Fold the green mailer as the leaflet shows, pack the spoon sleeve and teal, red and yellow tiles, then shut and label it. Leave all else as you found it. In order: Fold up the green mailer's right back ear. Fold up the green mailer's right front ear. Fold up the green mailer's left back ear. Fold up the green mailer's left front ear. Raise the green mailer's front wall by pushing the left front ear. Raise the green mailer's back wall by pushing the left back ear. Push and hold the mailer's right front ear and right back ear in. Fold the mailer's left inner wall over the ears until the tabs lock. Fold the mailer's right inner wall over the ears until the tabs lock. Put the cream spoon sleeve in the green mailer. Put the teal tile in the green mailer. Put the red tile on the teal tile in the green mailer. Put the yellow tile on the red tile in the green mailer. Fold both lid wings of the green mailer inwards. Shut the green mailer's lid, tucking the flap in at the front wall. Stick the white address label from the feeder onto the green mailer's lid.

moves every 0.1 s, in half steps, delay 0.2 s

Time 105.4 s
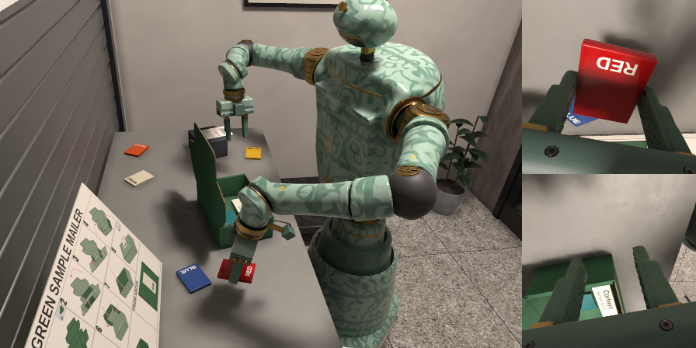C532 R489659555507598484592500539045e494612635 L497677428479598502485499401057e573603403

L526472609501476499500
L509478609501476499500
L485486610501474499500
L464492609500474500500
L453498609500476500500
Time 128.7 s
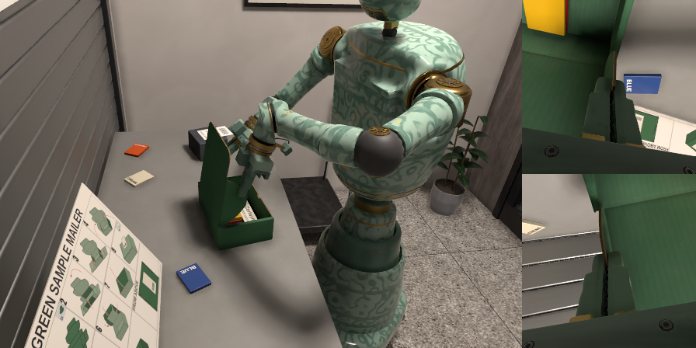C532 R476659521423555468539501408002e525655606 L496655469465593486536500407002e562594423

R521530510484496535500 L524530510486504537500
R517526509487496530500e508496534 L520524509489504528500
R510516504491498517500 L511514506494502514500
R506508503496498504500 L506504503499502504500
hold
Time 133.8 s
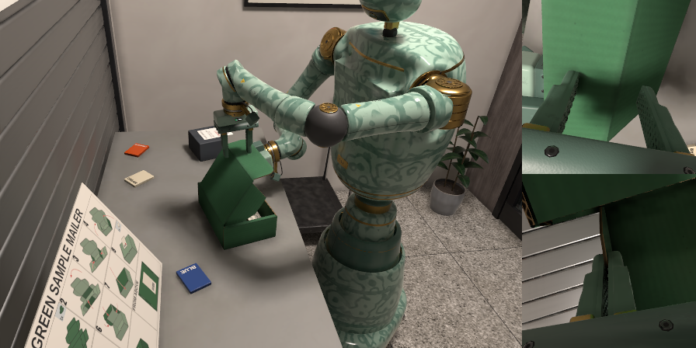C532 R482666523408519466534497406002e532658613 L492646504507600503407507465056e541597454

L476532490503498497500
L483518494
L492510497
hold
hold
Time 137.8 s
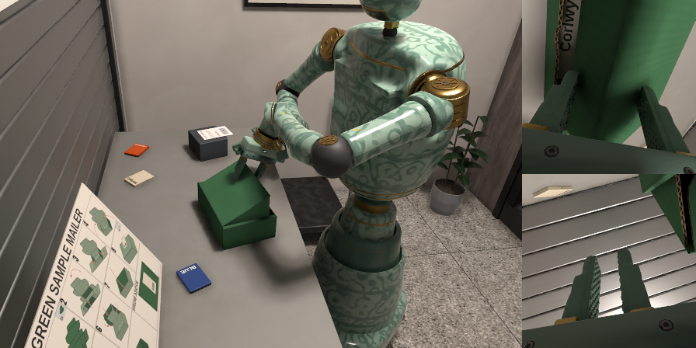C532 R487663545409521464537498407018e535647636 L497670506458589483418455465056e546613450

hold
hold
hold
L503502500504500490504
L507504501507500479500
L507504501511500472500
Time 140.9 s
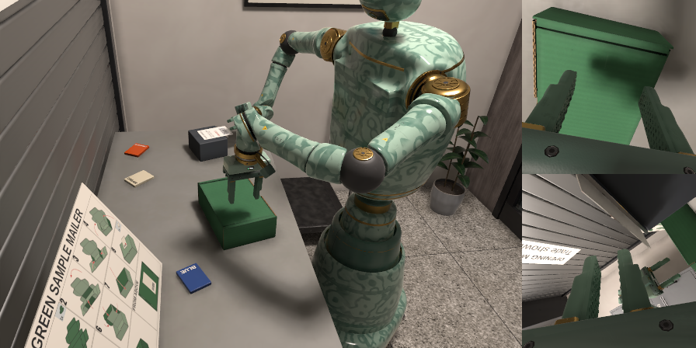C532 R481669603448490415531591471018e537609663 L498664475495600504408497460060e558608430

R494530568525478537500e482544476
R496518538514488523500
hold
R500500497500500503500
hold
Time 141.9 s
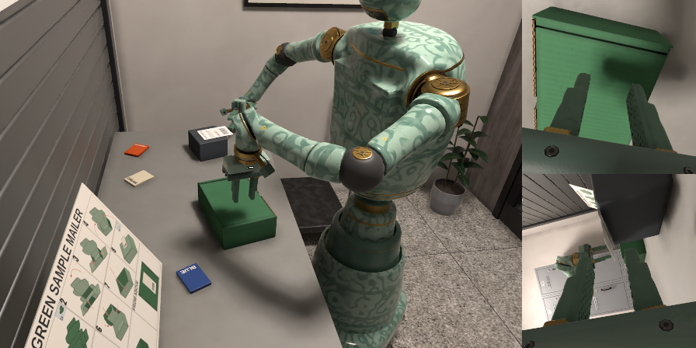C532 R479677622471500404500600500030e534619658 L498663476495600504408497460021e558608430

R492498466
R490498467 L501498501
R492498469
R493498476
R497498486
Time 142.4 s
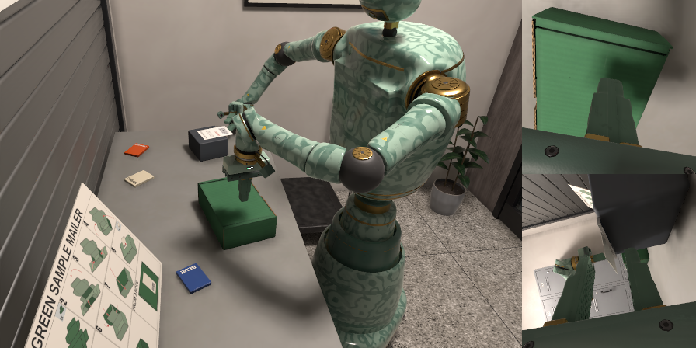C532 R476677613471500404500600500030e533618657 L498664475495600504408497460000e558608430

hold
hold
hold
hold
R500500500500500500470
hold
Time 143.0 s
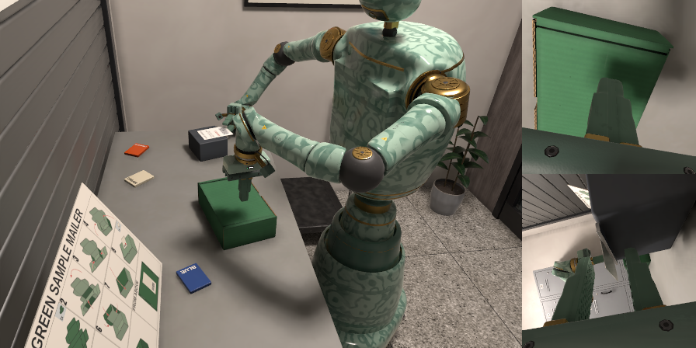C532 R476677610471500404500600500030e532618657 L498663476495600504408497460000e558608430

hold
R500500500500500500500
L500500500
hold
hold
R501492501501500496500
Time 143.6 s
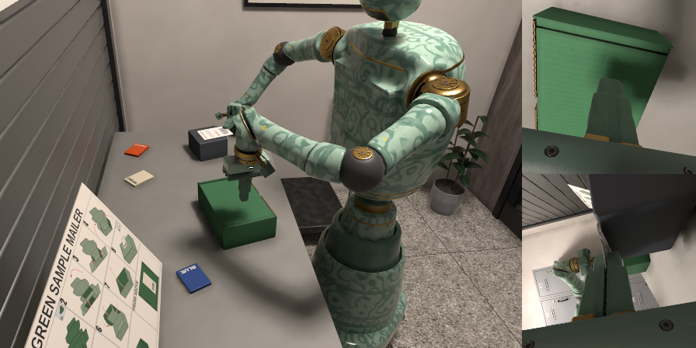C532 R475677610471500404499600500000e532618657 L498663476495600504408497460000e558608430

R501480504503500492500
R501464507504500490500
R504454510504500490500
R507446496504500490500
R510446473504500493500
R516460442
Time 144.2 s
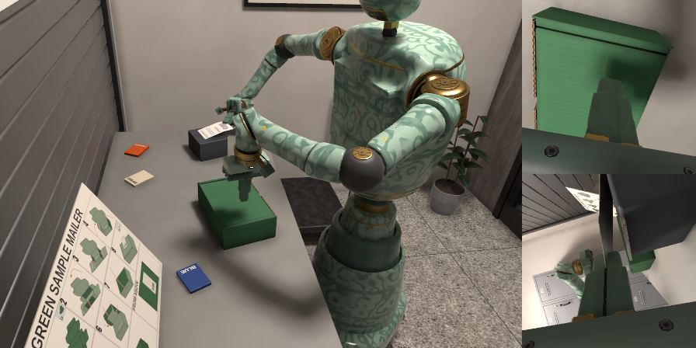C532 R476671611471505404506600503000e534610661 L498663476495600504408497460000e558608430

R522480414500502497500
R523492395
R525496388501502499500
R525496386500502500500
R526496387500502500500
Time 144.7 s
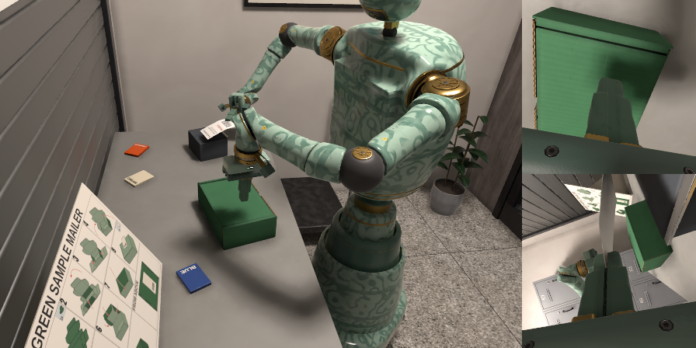C532 R479663594470507405510599505000e536602664 L498664476495600504408497460000e558608430

R526496387501504499500
R525498386
R526498384501502499500
R525498386500502500500
R526498387501504499500
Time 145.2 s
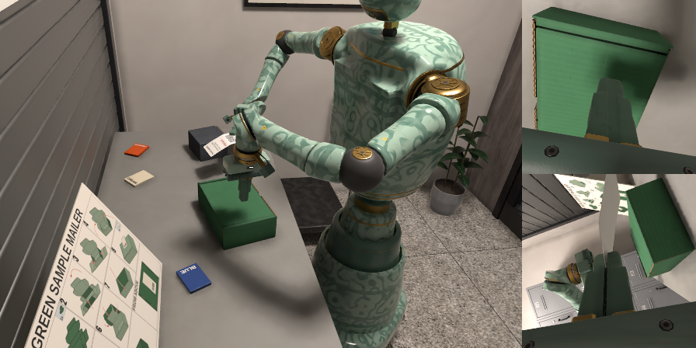C532 R485662565468508406511599505000e532609660 L498663476495600504408497460000e558608430

R526498387501504499500e487578453
R523498390501504499500
R522498394
R523500398e496580434 L494502514
R524500400501502499500e469550426 L487504532
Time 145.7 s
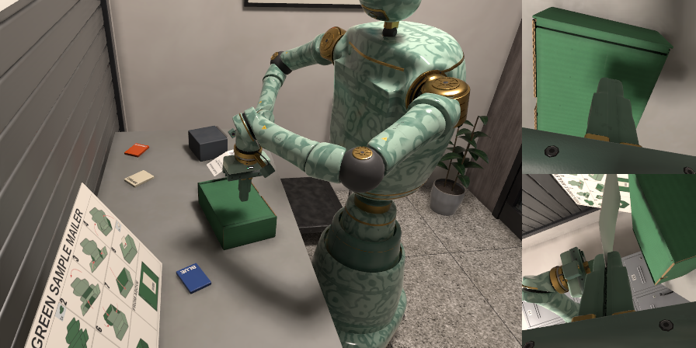C532 R491662536465509407511599505000e529628650 L498663475495600504408497460000e558608430

R519508411e461532426 L480506548
R517520429e475528435 L476506561
R513530456501502499500 L474510565
R511536483 L476516561
R508536500 L480524551
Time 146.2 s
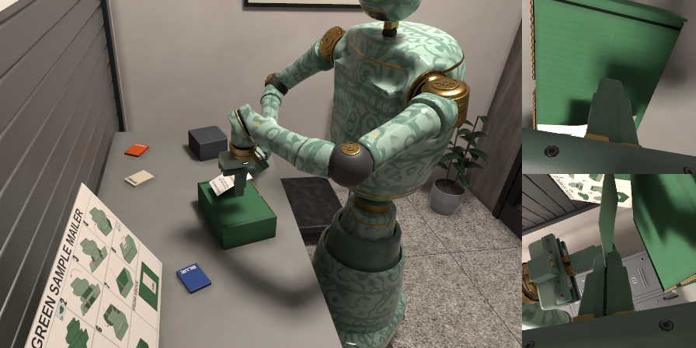C532 R496663512465509407512599505000e524642632 L494665484495600504408497461000e552609437

R507530504 L484530541
R503518503 L489530531
L491528523
L494520514
L497510506
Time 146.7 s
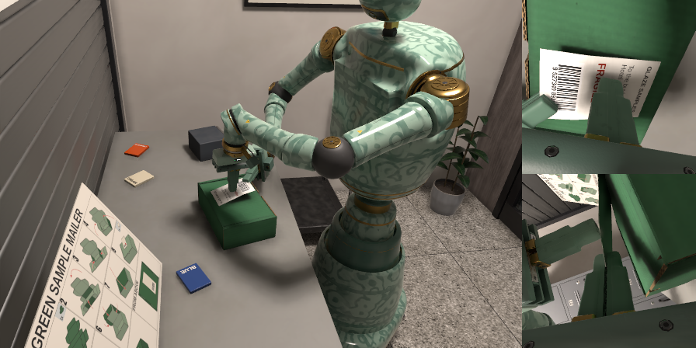C532 R498671510464510407513599505000e528647629 L489671497495600503408497460000e546613449

hold
hold
R500500500500502500512
hold
R503500500500500500500
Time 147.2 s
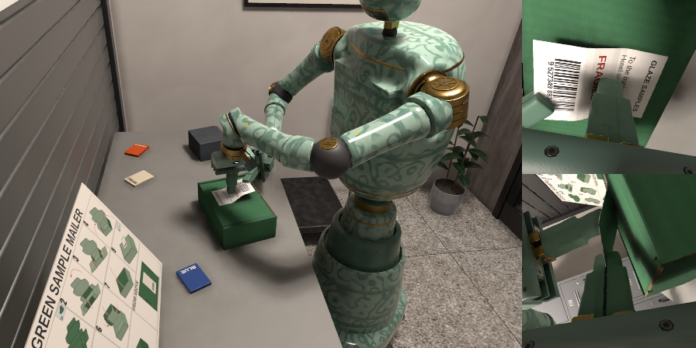C532 R498671510464510407513599505000e528647629 L488674498495600504408497461000e546614451

hold
hold
R500498500 L501504501
L501512501
L501518501
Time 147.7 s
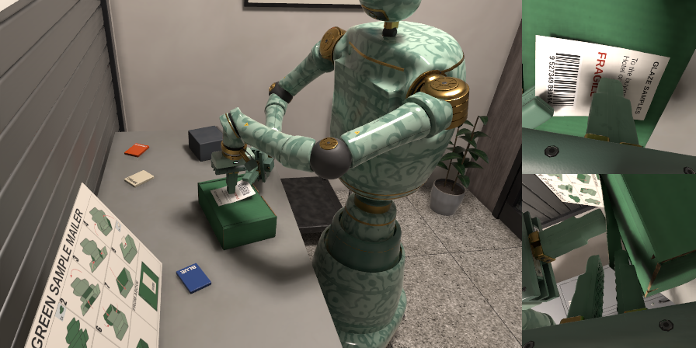C532 R498671510464510407513599505012e528648629 L488674498495600504408497461000e546614451

L501520501
L500514500
R503498500499500501497
hold
R500500500500500500500
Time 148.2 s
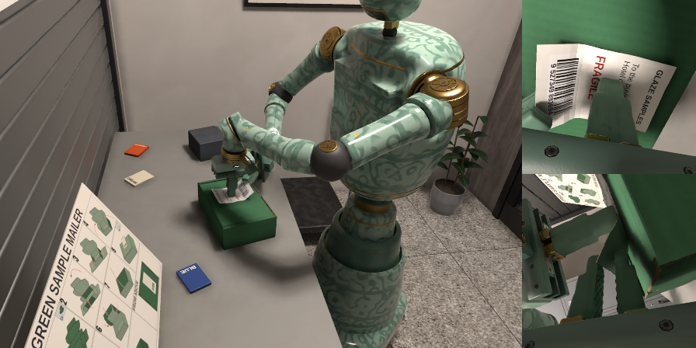C532 R498671510463510407513599505012e528647629 L488678499495600504408497461000e546616452

R499500499500500500503
hold
R500500500 L501504499
hold
hold
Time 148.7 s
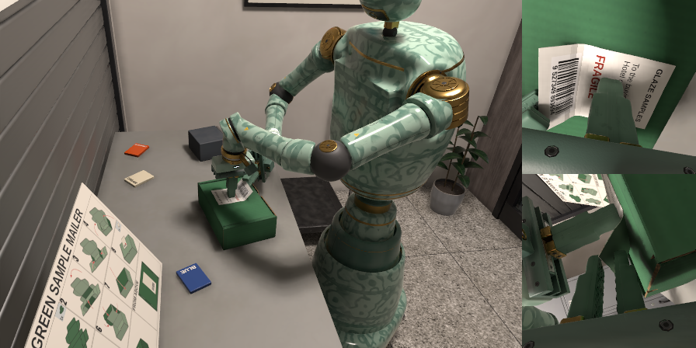C532 R498671510463509407512599505012e529648629 L488678499495600504408497460000e546616452

R501498501
R507496518
R514494537 L501506499
R520488551
R524484558e515470555
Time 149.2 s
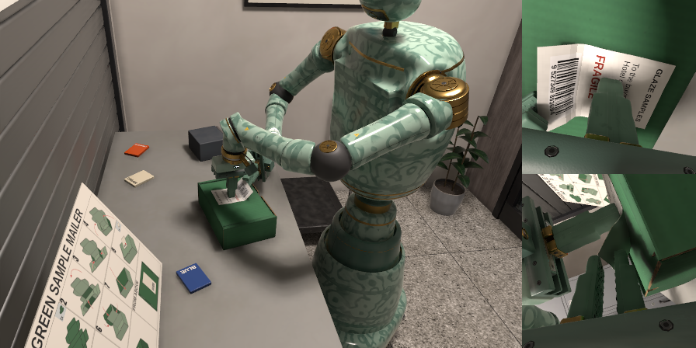C532 R498671511463509407512599505012e529647630 L488678499495600504408497460000e546616452

R527480569
R528478574 L501504499
R520482548 L506492500
L508482503
R501496499 L507480501
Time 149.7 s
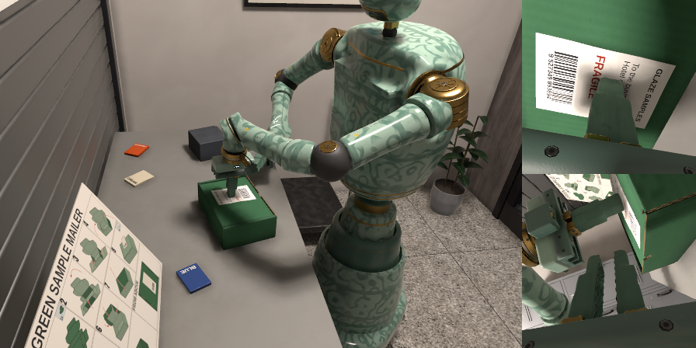C532 R505667527463510407513599506012e534639646 L488678499495600504408497460000e546617452

hold
hold
L500500500
R500500500500500500538 L500500500500500500540
L503500500500500500540
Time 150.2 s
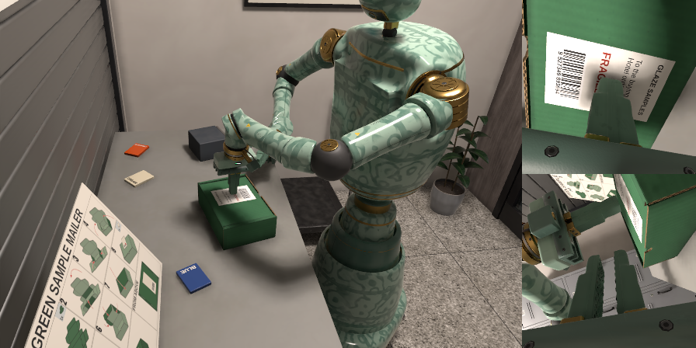C532 R506666530464510407512599505012e535637647 L489675499495600503408497461000e546615450

L506500503500500500540
L504500501500500500539
hold
L500506500
L501514501
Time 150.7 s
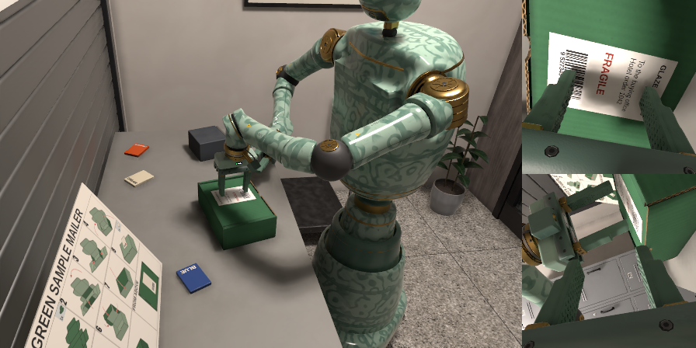C532 R506666530464510407512599505050e535637647 L490675499495600503408497461076e547615450

L501518501
L500518500
hold
L501510499
hold
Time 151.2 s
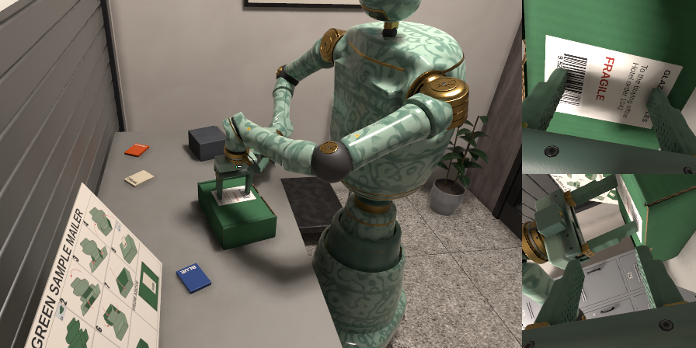C532 R506666530464509407512599505050e535637647 L490678499495600503408496460076e547617451

hold
hold
R494490514 L501490499501500499514
R487482530 L503470497
R480472542 L511450483
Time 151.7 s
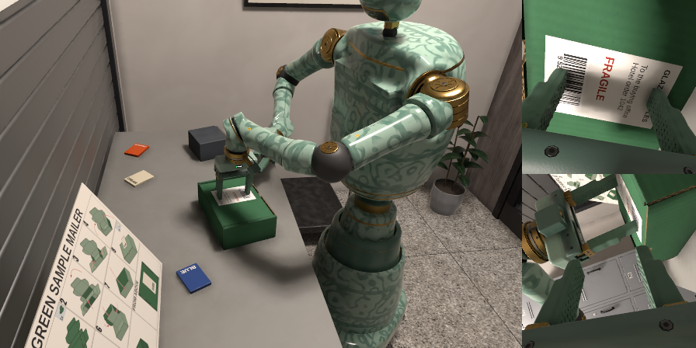C532 R506666530464509407512599505050e535637647 L490678499495600503408496460076e547617451

R479468547 L527444465
R479466549 L546450435
R479466549 L560460413500500500500
R479466549 L568464401
R480468548 L571464401
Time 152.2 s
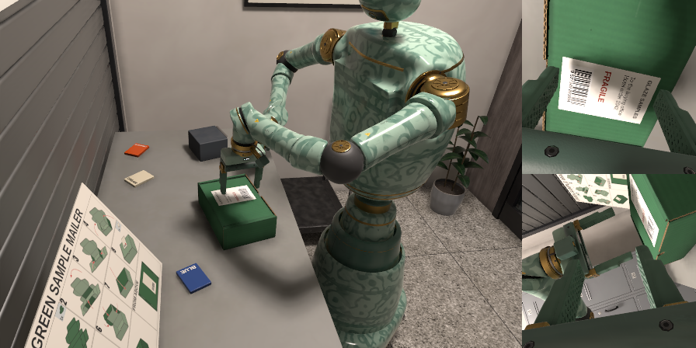C532 R501659541464510407513599506050e535625655 L496666490494600504408496460090e550611441

R481472544 L571464401
R484476535 L568466401e585482430
R491484520 L561470411
L553476428
R500500500 L531484458
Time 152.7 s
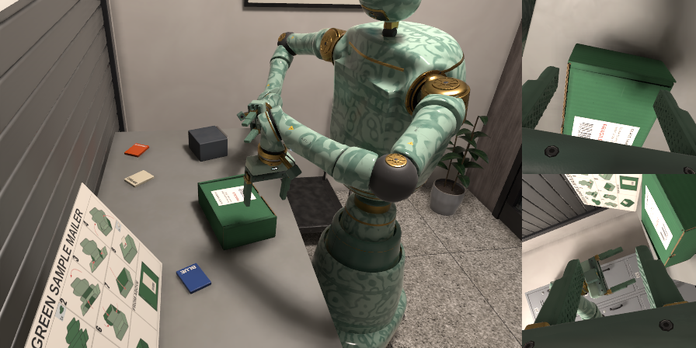C532 R496651552464510407512599506050e535610662 L513657465494600504408496460090e570605418

L513494485
L501500499499500499500
L500500500
hold
hold
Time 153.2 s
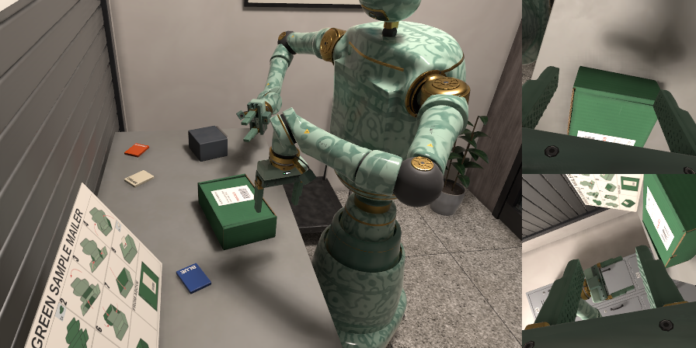C532 R496651553464510407512599506050e535609662 L519655458494600504408497460090e579603412

hold
hold
hold
hold
hold
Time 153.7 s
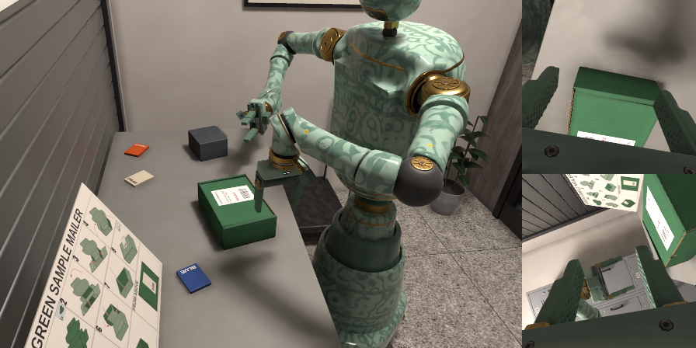C532 R496651553464510407512599506050e535609662 L519655457495600504408497460090e579603413

hold
hold
hold
hold
hold
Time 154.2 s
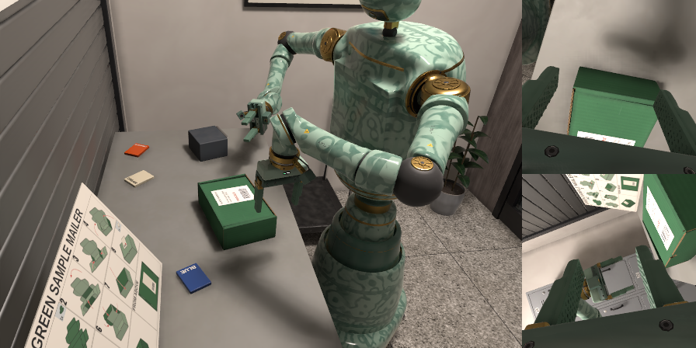C532 R496651552464510407512599506050e535609662 L519655457495600504408497460090e579603413

done
